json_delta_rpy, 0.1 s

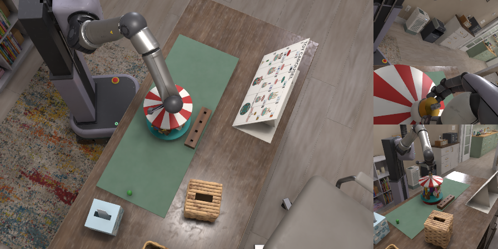R 373 -367 261, 0 0 -100, -3 100 0, 20, tips 8 22 104, 20 54 104, 6 56 105, -9 36 47. Base. Camera 344 -1005 1671, 6 35 -93, 100 -8 4

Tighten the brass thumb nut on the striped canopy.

{"arm": {"grip": 0.26, "thumb": {"thumb_x": 0.9, "thumb_y": -2.1, "thumb_z": 0.0}, "index": {"index_x": 0.1, "index_y": 2.1, "index_z": 0.0}, "middle": {"middle_x": -0.1, "middle_y": 2.1, "middle_z": 0.0}}}
